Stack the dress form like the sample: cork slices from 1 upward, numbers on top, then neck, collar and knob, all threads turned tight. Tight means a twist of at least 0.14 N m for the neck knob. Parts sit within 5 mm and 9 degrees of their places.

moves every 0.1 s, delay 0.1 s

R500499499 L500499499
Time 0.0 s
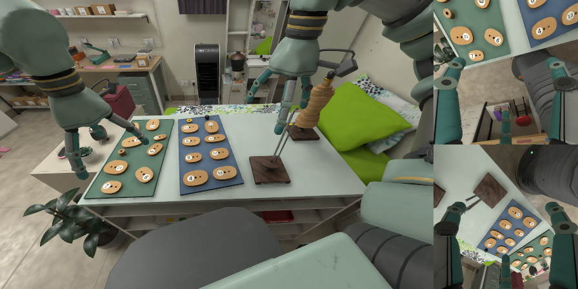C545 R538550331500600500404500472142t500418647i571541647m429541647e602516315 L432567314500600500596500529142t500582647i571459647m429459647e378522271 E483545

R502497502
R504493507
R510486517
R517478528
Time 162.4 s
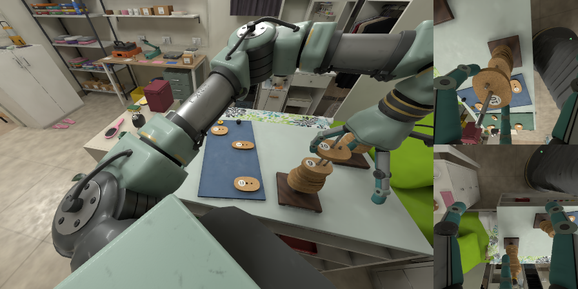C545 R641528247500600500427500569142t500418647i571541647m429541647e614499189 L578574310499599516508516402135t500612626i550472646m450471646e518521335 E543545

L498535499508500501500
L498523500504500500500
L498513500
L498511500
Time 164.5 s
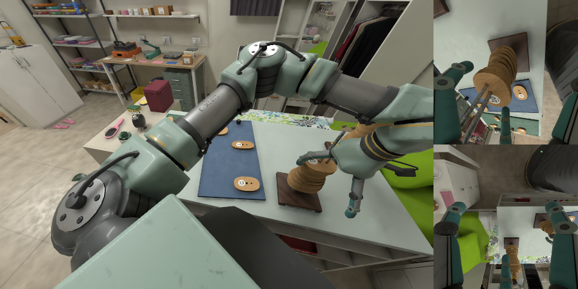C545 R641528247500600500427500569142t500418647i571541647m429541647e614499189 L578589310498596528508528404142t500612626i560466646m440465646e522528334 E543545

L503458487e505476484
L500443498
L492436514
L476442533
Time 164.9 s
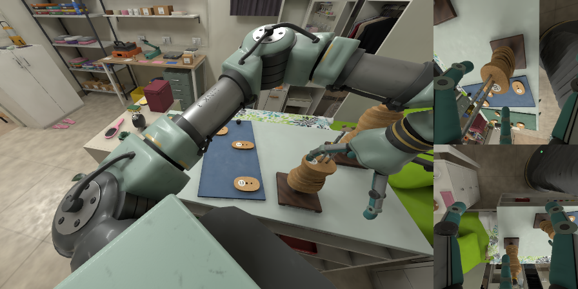C545 R641528247500600500427500569142t500418647i571541647m429541647e614499189 L579577306498596528508528404142t500612626i560466646m440465646e522519330 E543545

L461455546500499499500
L449474554501495496500e441489536
L443489556501489492500e434504542
L441502557501479486500e429519546
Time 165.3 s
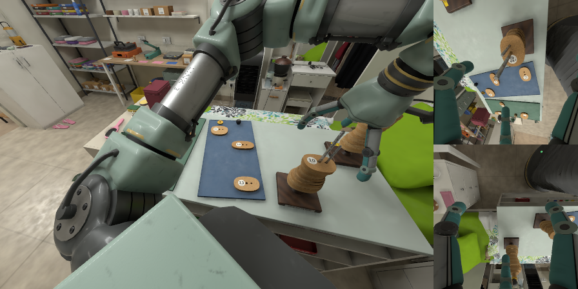C545 R641528247500600500427500569142t500418647i571541647m429541647e614499190 L569560321499596528510528405142t500612626i560466646m440465646e506508336 E543545

L441511557500472482500e425529544
L443518556498467481500e424537539
L445524556496466482500e426544532
L448528557493465485500
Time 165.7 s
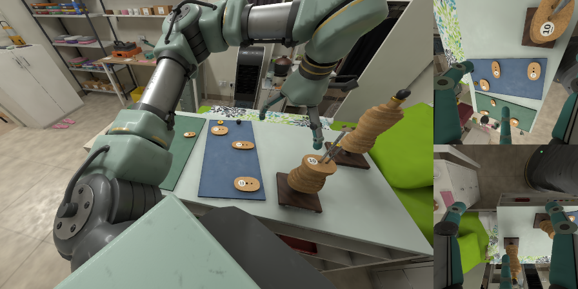C545 R641528247500600500427500569142t500418647i571541647m429541647e614499189 L549562341510595529543523413142t500612626i560466646m440465646e480517352 E543545

L451531558491466488500
L454535558488466492500
L457538558487466495500
L461541557486465499500
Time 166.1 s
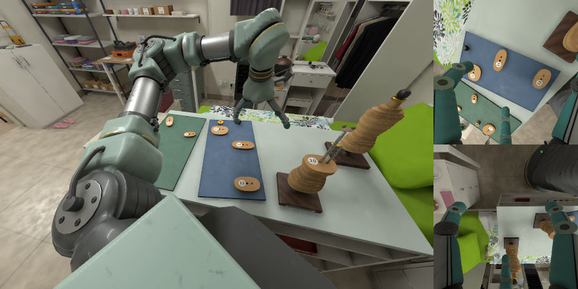C545 R642528247500600500427500569142t500418647i571541647m429541647e614499189 L532573362514596524578505437142t500612626i560466646m440465646e456532359 E543545

L465543558485466502500
L469546558485468506500
L472548558486472507500
L476551556490480506500
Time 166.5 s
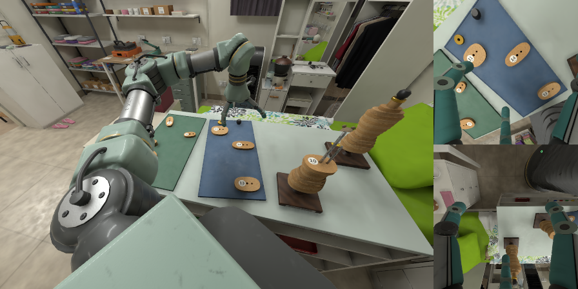C545 R642528247500600500427500569142t500418647i571541647m429541647e614499189 L519589383505599509597497475142t500612626i560466646m440465646e448542360 E543545

L481552554495489504500
L488550546499496502500
L495544536
L500534522
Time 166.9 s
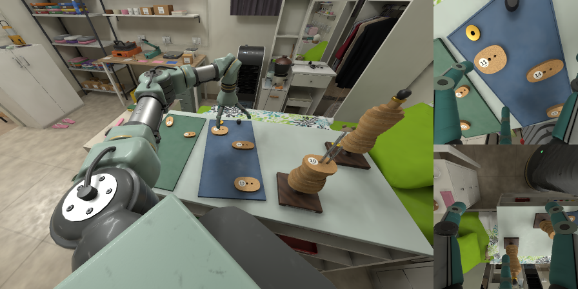C545 R642528247500600500427500569142t500418647i571541647m429541647e614499189 L511608402498600499600502494142t500612626i560466646m440465646e454550361 E543545

L503523511
L502511503
L501503500
hold
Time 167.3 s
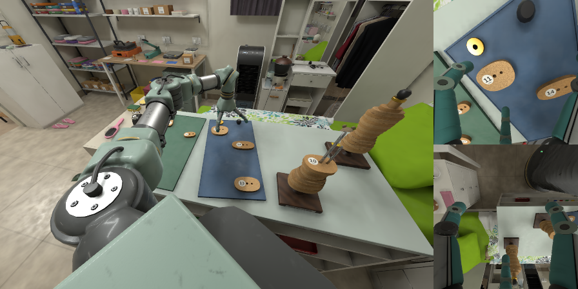C545 R641528247500600500427500569142t500418647i571541647m429541647e614499189 L511618408498600500600502494142t500612626i560466646m440465646e459555361 E543545

hold
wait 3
L501498497
hold
hold
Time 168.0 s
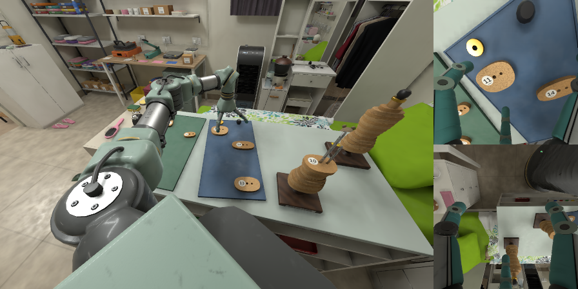C545 R641528247500600500427500569142t500418647i571541647m429541647e614499189 L511619408498600500600502494142t500612626i560466646m440465646e459555361 E543545

L500498499
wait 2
Li495502500m505503500
Li493503500m506504500
Li494503500
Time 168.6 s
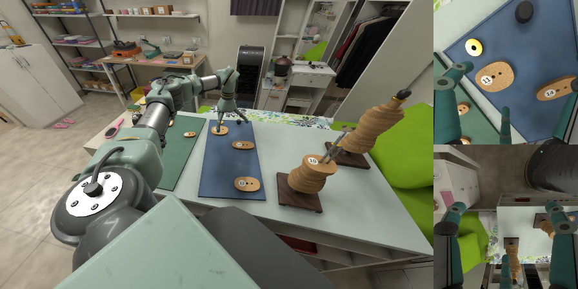C545 R641528247500600500427500569142t500418647i571541647m429541647e614499189 L512618408498600500600502494142t500612626i559466646m441466646e459555361 E543545

Lm503502500
hold
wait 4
L500508499
L500517499
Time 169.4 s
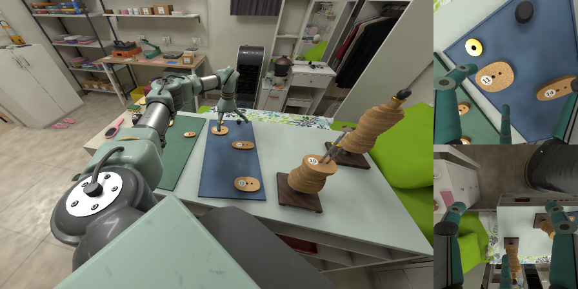C545 R641528247500600500427500569142t500418647i571541647m429541647e614499189 L512618408498600500600502494141t500612626i553469646m446469646e459555361 E543545

L499525499
L499525499
L499520499500499500500
L500513499
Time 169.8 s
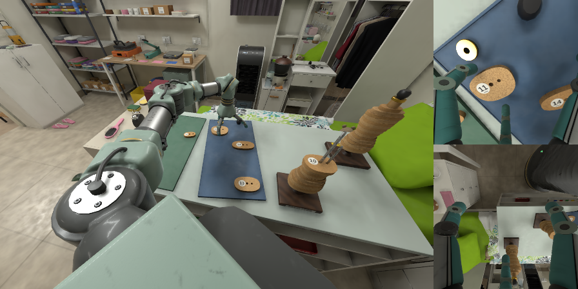C545 R641528247500600500427500569142t500418647i571541647m429541647e614499189 L512627408498600500600502494141t500612626i553469646m446469646e460559361 E543545

L500505499
hold
hold
hold
L499499499i492505500m508505500
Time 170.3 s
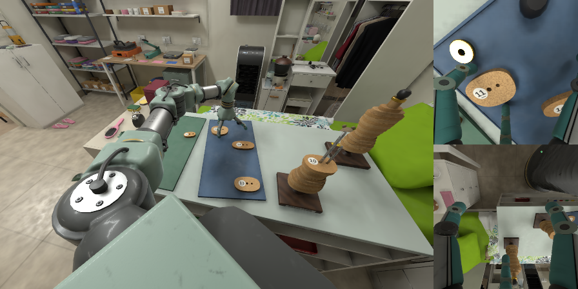C545 R641528247500600500427500569142t500418647i571541647m429541647e614499189 L512630408498600500600502495141t500612626i553469646m446469646e460561361 E543545

Li486509500m515509500
Li487508500
hold
Li492504500m508504500
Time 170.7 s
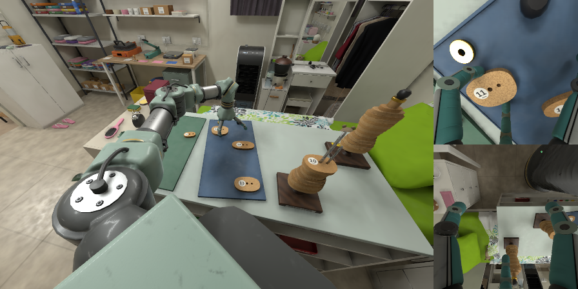C545 R641528247500600500427500569142t500418647i571541647m429541647e614499189 L512630408498600500600502495125t500612626i544476647m456476647e460562361 E543545

Li487504499m512504499
Li483505499m516504499
Li480504498m519504498
Li477504497m523503497
Li475502496m525502496
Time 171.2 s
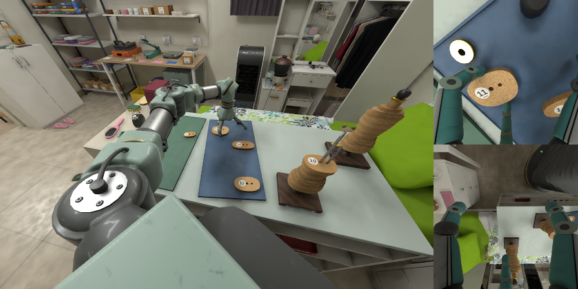C545 R641528247500600500427500569142t500418647i571541647m429541647e614499189 L512630408498600500600502495122t500612626i542478647m457478647e460562361 E543545

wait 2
L500492499
L500484498
L503469495
L506456490
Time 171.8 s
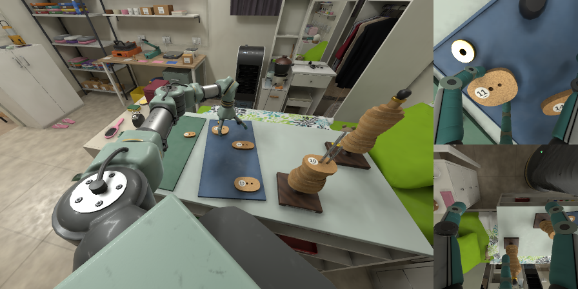C545 R641528247500600500427500569142t500418647i571541647m429541647e614499189 L512628408498600500600502494122t500612626i542478647m457477647e460560361 E543545

L515444480500501500500
L524439469
L532440459500502500500
L537443453500503500500
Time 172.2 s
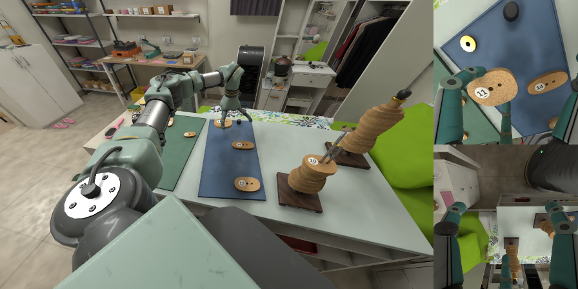C545 R641528247500600500427500569142t500418647i571541647m429541647e614499189 L516611402498600500600502494122t500612626i542478647m457477647e460551361 E543545

L539446451499503500500e524476498
L541448449499503500500
L540449449499503500500
L540450449500503500500
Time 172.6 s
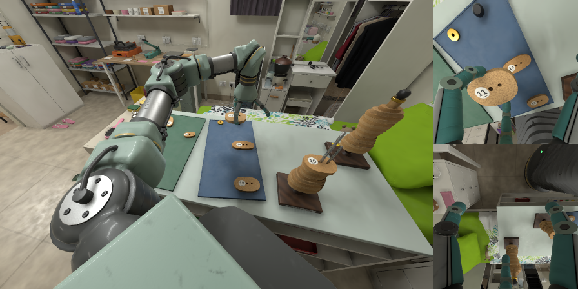C545 R641528247500600500427500569142t500418647i571541647m429541647e614499189 L530592386498600500600502490122t500612626i542478647m457477647e465542361 E543545

L540450449500503500500
L540450449500503500500
L540450449499503500500
L540450449499503500500
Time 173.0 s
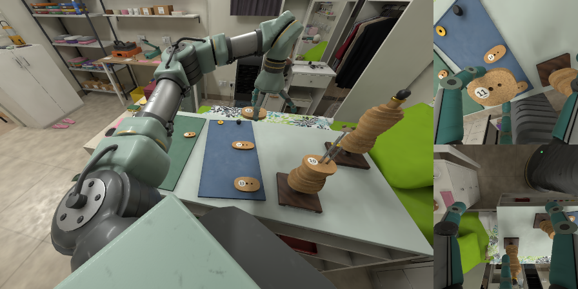C545 R641528247500600500427500569142t500418647i571541647m429541647e614499189 L545574368498600501599502487122t500612626i542478647m457477647e477531357 E543545

L541450449500503500500
L541452448500504500500
L541455446
L541459444500503500500e550474461
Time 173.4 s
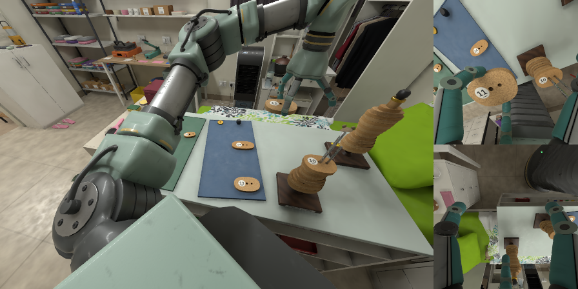C545 R641528247500600500427500569142t500418647i571541647m429541647e614499189 L559557350498600501598502483122t500612626i542478647m457477647e493518348 E543545

L543467441500503499500
L543478440500503499500
L538493445
L530506453
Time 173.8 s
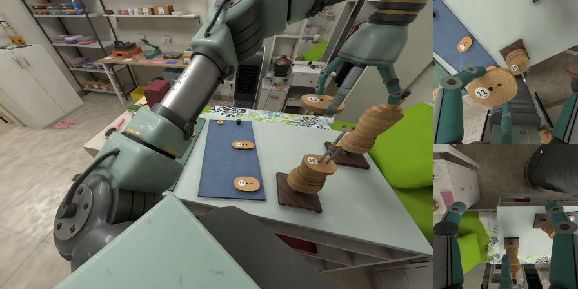C545 R641528247500600500427500569142t500418647i571541647m429541647e614499189 L575544329498600501598502479122t500612626i542478647m457477647e510509334 E543545

L520513467
L512512480
L504507491
hold
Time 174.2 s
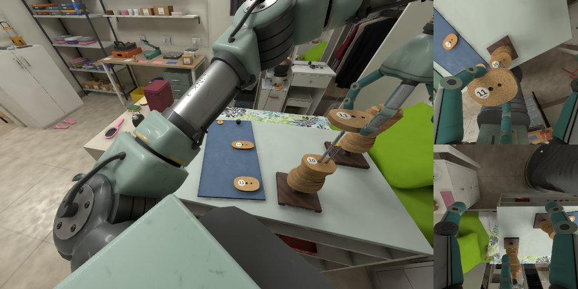C545 R641528247500600500427500569142t500418647i571541647m429541647e614499189 L584547316498600501598502479122t500612626i542478647m457477647e519511328 E543545

hold
hold
hold
hold
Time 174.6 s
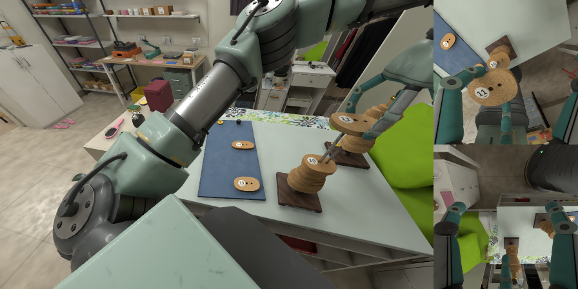C545 R641528247500600500427500569142t500418647i571541647m429541647e614499189 L585548315498600501598502479122t500612626i542478647m457477647e520511327 E543545

L498499501
L497499502
hold
hold
hold
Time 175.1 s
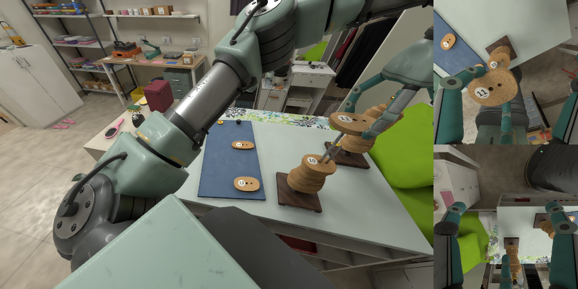C545 R641528247500600500427500569142t500418647i571541647m429541647e614499189 L585548315498600500598502479122t500612626i542478647m457477647e520511328 E543545

L497503499500500501500
L496506499501500502500
L496510499
L497510499
L498510500
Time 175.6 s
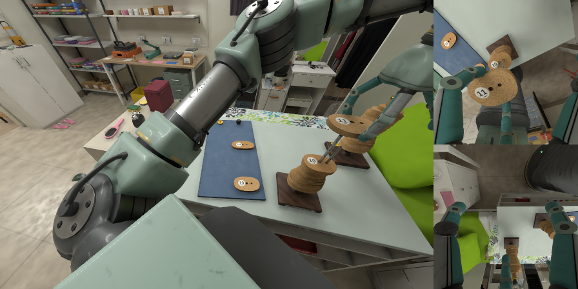C545 R641528247500600500427500569142t500418647i571541647m429541647e614499189 L584550315497600501598504479122t500612626i542478647m457477647e520512328 E543545

L498509500
L498508500
L498506500
hold
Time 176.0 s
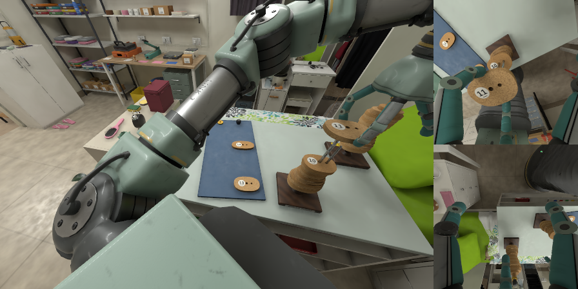C545 R641528247500600500427500569142t500418647i571541647m429541647e614499189 L584554315496600501598504478122t500612626i542478647m457477647e520515330 E543545

L498501499
hold
hold
hold
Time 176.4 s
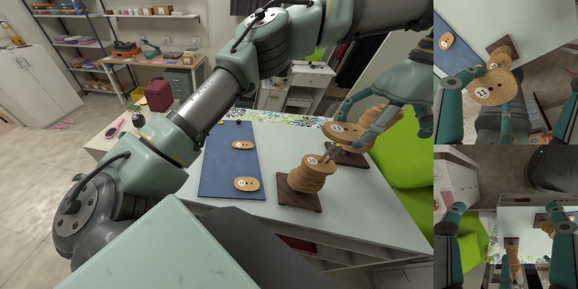C545 R641528247500600500427500569142t500418647i571541647m429541647e614499189 L584555315496600501598504479122t500612626i542478647m457477647e520516330 E543545

L499506501
L499514501e504515505
L499521501e505520507
L498523500
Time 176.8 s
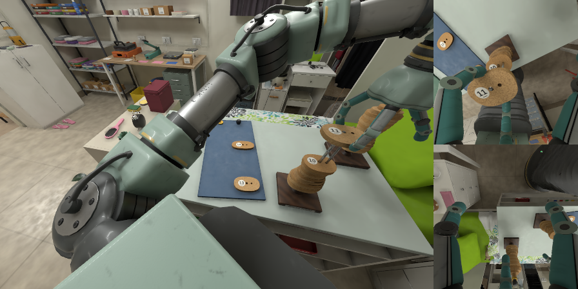C545 R641528247500600500427500569142t500418647i571541647m429541647e614499189 L584559315496600501598504478122t500612626i542478647m457477647e520517331 E543545

L498520500
L498516499
L498509500
hold
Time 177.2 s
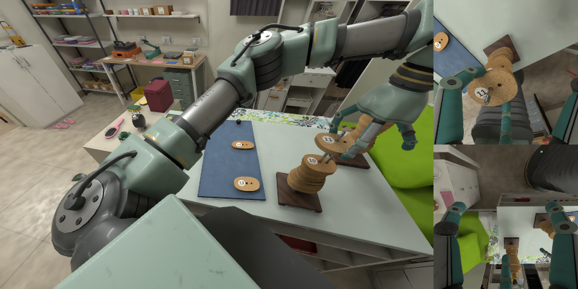C545 R641528247500600500427500569142t500418647i571541647m429541647e614499189 L584566315497600501598504479123t500612626i542477647m457477647e521524334 E543545

hold
hold
L499505499501500504500
L499512499502500508500
L500522499503500513500
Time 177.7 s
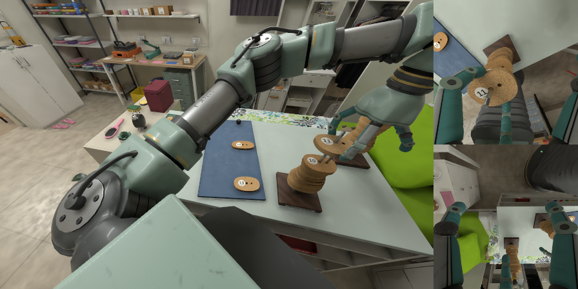C545 R641528247500600500427500569142t500418647i571541647m429541647e614499189 L584567315496600501598505479123t500612626i542477647m457477647e521524334 E543545

L501528499503500516500
L501534499503500517500
L500537500503500515500
L499531500503500509500
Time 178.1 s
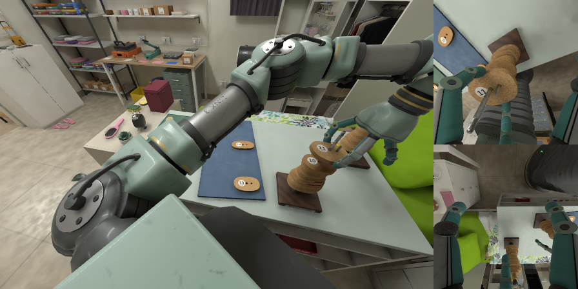C545 R641528247500600500427500569142t500418647i571541647m429541647e614499189 L584576315477597505595523479123t500612626i542477647m457477647e529526326 E543545

L498521500
L498509500
L498503500
hold
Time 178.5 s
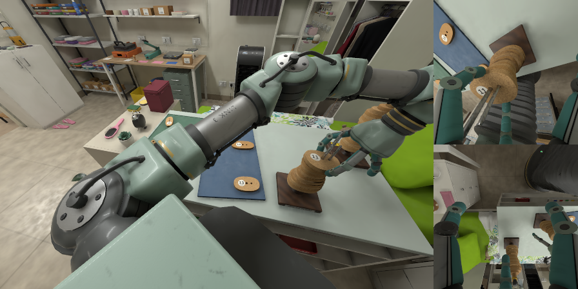C545 R641528247500600500427500569142t500418647i571541647m429541647e614499189 L584585315469595507593532480123t500612626i542477647m457477647e532530324 E543545

hold
Li510494500m490494500
Li518490499m482489499
Li521488497m479488497
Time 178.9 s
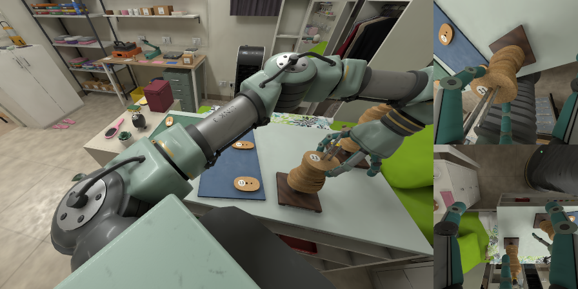C545 R641528247500600500427500569142t500418647i571541647m429541647e614499189 L584586315470595508593531480124t500612626i543476647m457476647e533530324 E543545

Li514492498m486493498
Li499500500m501500500
Li492503501m508504501
Li491504501m509504501
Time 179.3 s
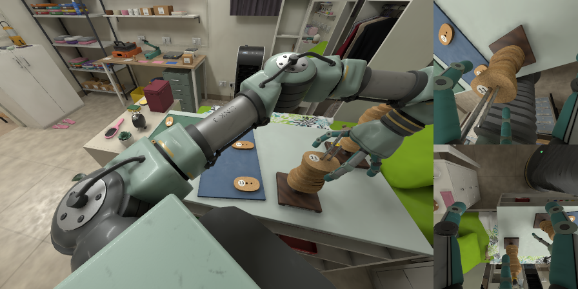C545 R641528247500600500427500569142t500418647i571541647m429541647e614499189 L584586315470595507593531480142t500612626i561466646m439466646e532530324 E543545

hold
hold
hold
L500493499m501500500
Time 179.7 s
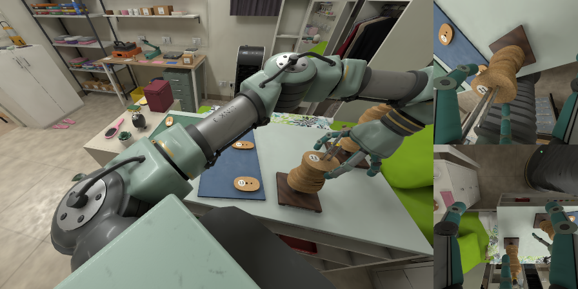C545 R641528247500600500427500569142t500418647i571541647m429541647e614499189 L584586315470595507593531480139t500612626i552470647m447470647e532530324 E543545

L503486498
L504472498
L500459499
L484448504500497499500e488468498
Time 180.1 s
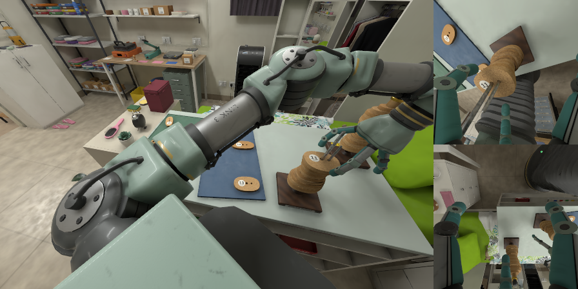C545 R641528247500600500427500569142t500418647i571541647m429541647e614499189 L586580315470595507593531480139t500612626i552470647m448470647e533528321 E543545

L466444511501493498500e470466517
L448450521503485495500e451467536
L437460528505478493500e439473545
L432472533506471492500
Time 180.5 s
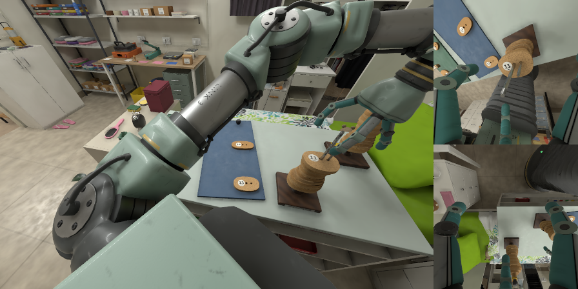C545 R641528247500600500427500569142t500418647i571541647m429541647e613499190 L574562320473596507596528491139t500612626i552470647m448470647e524515326 E543545

L430481535506467492500e427493547
L430491536505464492500e425503544
L429498536505463492500e423512540
L429506535504463492500
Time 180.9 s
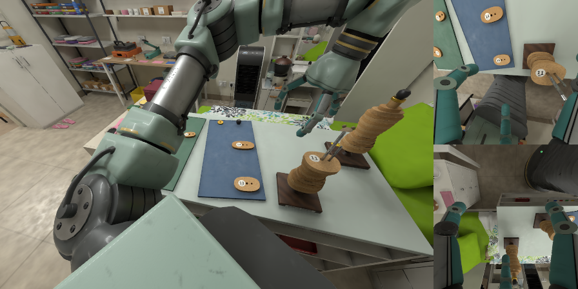C545 R641528247500600500427500569142t500418647i571541647m429541647e614499189 L551556332481598504593517532139t500612626i552470647m448470647e498511343 E543545

L429511535504463493500
L430516534503463493500
L430521532503462494500
L430525529502462495500
